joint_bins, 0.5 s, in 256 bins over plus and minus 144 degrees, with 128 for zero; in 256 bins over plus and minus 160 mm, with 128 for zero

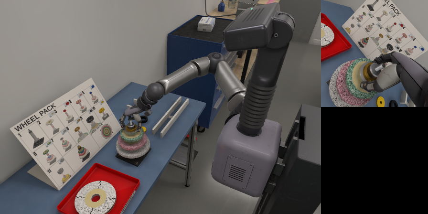R joints 116 48 65 116 -105 -50 66, 500 -40 154, -5 17 -98, 97 24 -1, 52, tips 14 8 104, 19 72 105, 5 72 105, -9 37 47. Torso joints 725. Base. Camera 38 558 806, 38 -71 -59, -88 -47 0

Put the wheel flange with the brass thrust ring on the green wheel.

128 128 128 128 127 128 128 120 128 110 130 128 136 129 128 136 130 128 128 128 128 128 128 128
